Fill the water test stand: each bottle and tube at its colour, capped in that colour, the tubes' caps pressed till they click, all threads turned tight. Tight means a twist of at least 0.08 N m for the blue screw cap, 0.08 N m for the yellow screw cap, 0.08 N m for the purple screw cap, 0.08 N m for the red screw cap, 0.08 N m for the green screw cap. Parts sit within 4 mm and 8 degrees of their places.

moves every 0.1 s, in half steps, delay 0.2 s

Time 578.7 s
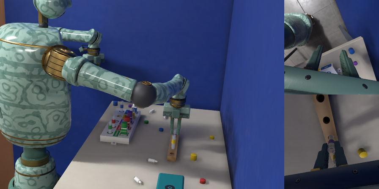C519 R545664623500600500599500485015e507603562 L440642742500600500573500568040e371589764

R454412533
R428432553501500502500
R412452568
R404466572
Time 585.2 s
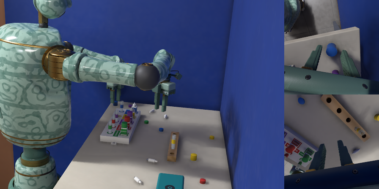C519 R528642632500600500573501432028e509586562 L471679751500600500553500585044e400608756

hold
hold
hold
L500500500500500500460
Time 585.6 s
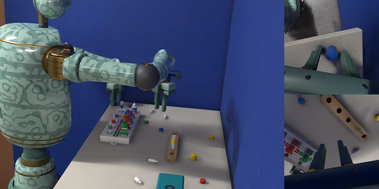C519 R528642632500600500573501432028e509586562 L471682751500600500554500584044e400610755

L500500500500500500460
L499498498500500500460
hold
L501490497
L504474491
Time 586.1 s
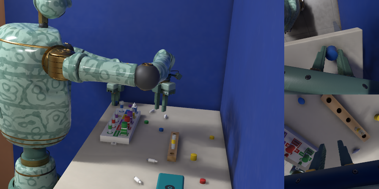C519 R528642632500600500573501432028e509586562 L471682751500600500554500584025e400610755

L515458477500486500500
L527450457500462500500
L537448440500434500500
L542452433500406500500
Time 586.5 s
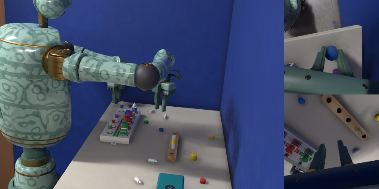C519 R528642632500600500573501432028e509586562 L472677748500600500550500587025e401608755

L544456428500390500500
L545462427500388500500
L547466426500386500500
L548470423499386498500
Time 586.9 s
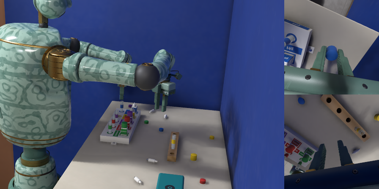C519 R528642632500600500573501432028e509586562 L481666734500600500486500599025e412601752

L547476426499386498500
L543482431499386498500
L535490441499398498500
L524502459500420500500
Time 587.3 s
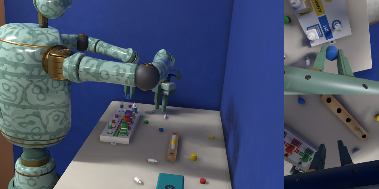C519 R528642632500600500573500432028e509586562 L492660717500600500415500553025e425594744

L513506477500450500500
L504504491499478498500
hold
hold
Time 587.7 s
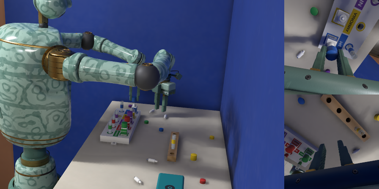C519 R528642632500600500573501432028e509586562 L498660708499600500400499495025e433591736

hold
L500504500500482500500
L500508500502462499500
L500510500502456499500
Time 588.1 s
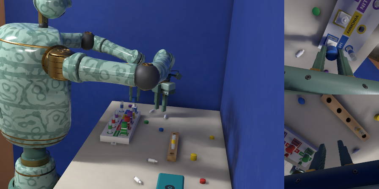C519 R528642632500600500573501432028e509586562 L498660707500600499400500492025e432591737

L500514500500458500500
L500514500499476498500
L500514500500492500500
L498510501
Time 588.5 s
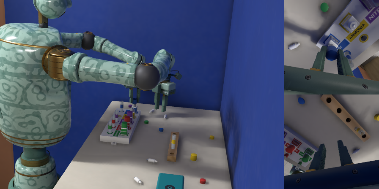C519 R528642632500600500573501432028e509586562 L498662708500600500407500462025e433591736

L499508498500504500500
L499504498500522500500
L498502501500544500500
L498504501500576500500
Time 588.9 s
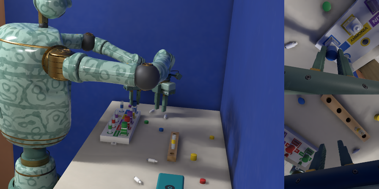C519 R528642632500600500573501432028e509586562 L498665708500600500408500460025e433592735

L498504501500604500500e496514502
L498504501500614500500
L498504501500616500500
L498504501502616499500
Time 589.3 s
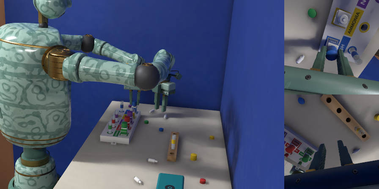C519 R528642632500600501573501432028e509586561 L498665708500600500401501513025e433594736

L498504501502618499500
L498504501501618502500
L498504501501618502500
L498504501500616500500
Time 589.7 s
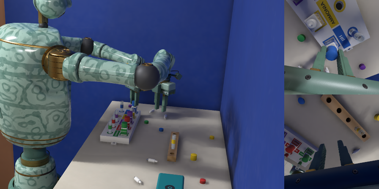C519 R528642632500600501573501432028e509586561 L498665707501600500448501586025e432599736

L498504501500618500500
L498504501502620499500
L498504501503618501500
L498504501501618502500
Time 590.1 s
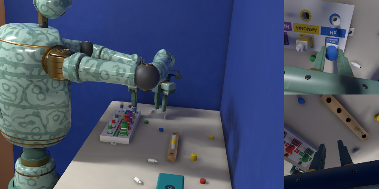C519 R528642632500600501573501432028e509586562 L498665708501600499534500594025e431603735

L498504501501618502500
L498504501500620500500
L498504501500620500500
L498504501502616499500
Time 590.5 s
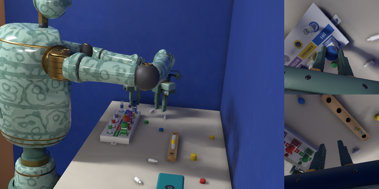C519 R528642632500600501573501432028e509586562 L498665708500600500594500533025e430606735

L498504501500616500500
L498504501501618502500
L498504501503618501500
L498504501500616500500
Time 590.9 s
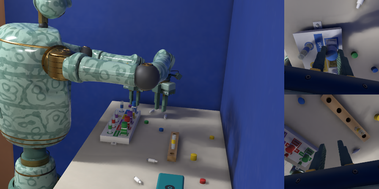C519 R528642632500600501573501432028e509586562 L498665708501600499584499446025e430610734

L498504501500616500500
L498504501500618500500
L498504501501618502500
L498504501501618502500
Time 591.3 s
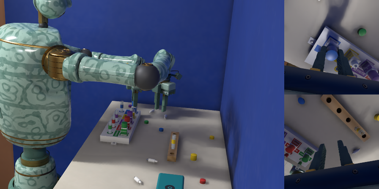C519 R528642632500600501573501432028e509586562 L498665708501600500512500401025e430613732

L498504501500610500500
L498504501500574500500
L498504501500536500500
L498504501500520500500
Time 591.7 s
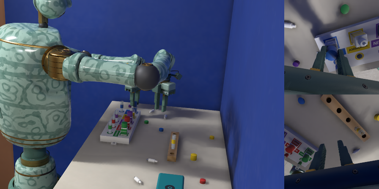C519 R528642632500600501573501432028e509586562 L498665707500600499431500427025e429616731

L499502498502518499500
L503496489502520499500e500546462
L500500496500518500500e496594419
L492508506498508501500e493578429
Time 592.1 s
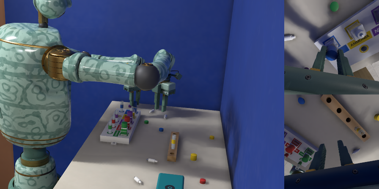C519 R528642632500600500573501432028e509586562 L498665707501600500418500443025e429616731

Le493534470
L494506505
L495506503502500504500
hold
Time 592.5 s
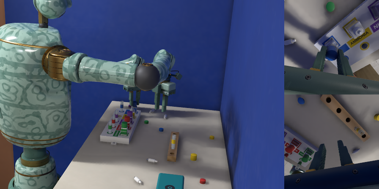C519 R528642631500600501573501432028e509586561 L498665707501600499414501450025e428630719

L500498500500500500500
hold
hold
hold
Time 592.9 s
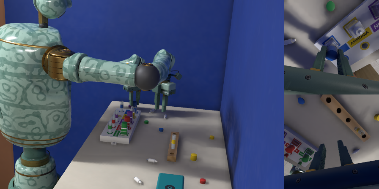C519 R528642632500600501573501432028e509586562 L498665707501600499414500450025e428630719

L497500499500500500510
hold
hold
L500498500
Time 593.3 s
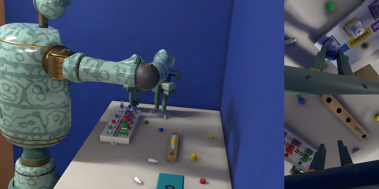C519 R528642632500600500573501432028e509586562 L498666707501600499414500450034e428630719

hold
L500498500503478501500
L498498501503444501500
L498498501500414500500
L500500500499394498500
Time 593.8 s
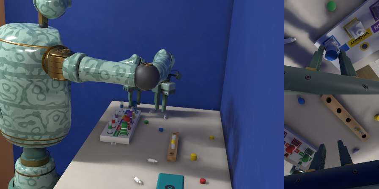C519 R528642632500600500573501432028e509586562 L498665708500600500417500444035e428630719

L500500500500388500500e500500500
L500498500500384500500
L499498498500384500500
L497500499500384500500e498500501
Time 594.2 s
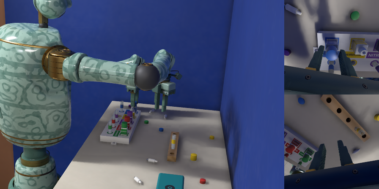C519 R528642632500600500573501432028e509586562 L498665708500600500478500402035e429629719

L498500501500384500500
L500500500502386499500
L500498500502384499500
L498498501499384498500
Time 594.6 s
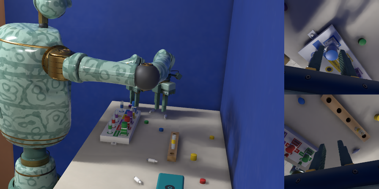C519 R528642632500600500573501432028e509586561 L498665708500600500563500422035e429628720

L497498499499384498500e498500501
L499498498500384500500
L499500498500384500500
L500500500500384500500
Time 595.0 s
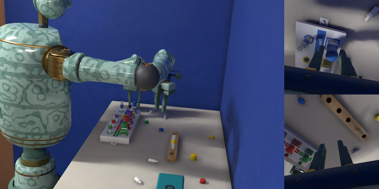C519 R528642632500600500573501432028e509586561 L498665708501600500600499500035e428628721

L500498500500384500500
L498498501500384500500e499500503
L498500501499384498500
L499500498499384498500
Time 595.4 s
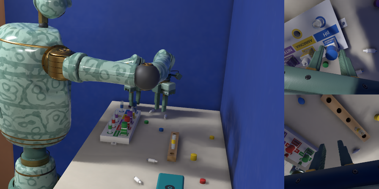C519 R528642632500600500573501432028e509586562 L498665708500600500563500578035e429626722

L498498501500384500500
L498498501500384500500
L500498500500384500500e501496502
L499500498499384498500
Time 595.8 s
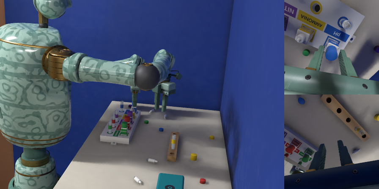C519 R528642632500600500573501432028e509586562 L498665708500600500478500598035e428625724

L499500498499386498500
L500498500500384500500
L498498501500408500500
L498498501499448498500e497502499
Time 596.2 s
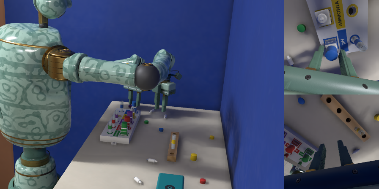C519 R528642632500600500573501432028e509586562 L498666708501600500411501545035e428624725

L499500498500474500500
L499500498500480500500
L500498500500480500500
L500498500500480500500
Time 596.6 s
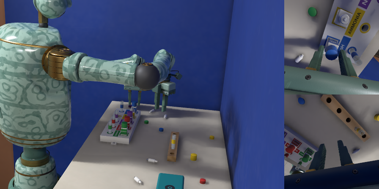C519 R528642632500600500573501432028e509586562 L498665708500600500400500498035e429623725

L500500500500480500500
L497500499499480498500
L499496498499480498500e501480520
L502496495500482500500e507442539
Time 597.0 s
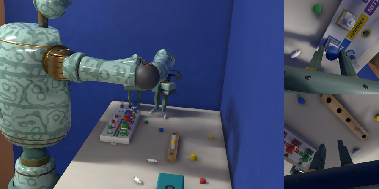C519 R528642632500600500573501432028e509586562 L498666708500600500402500482035e429623725

L501498493500482500500e515398551
L496500497500478500500e519366546
L496500505498470501500e523356522
L497498506498466501500e525368496
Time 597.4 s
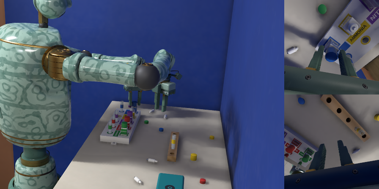C519 R528642632500600500573501432028e509586561 L498665706501600500405501468035e430611732

L500496504497468499500e526386475
L499496503497468499500e524404463
L500494504500472500500e517434464
L499496503502484499500
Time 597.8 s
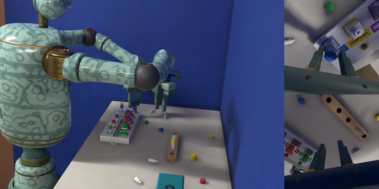C519 R528642632500600500573501432028e509587562 L498666707500600500415500447035e436583733

L500500500500496500500
hold
hold
hold
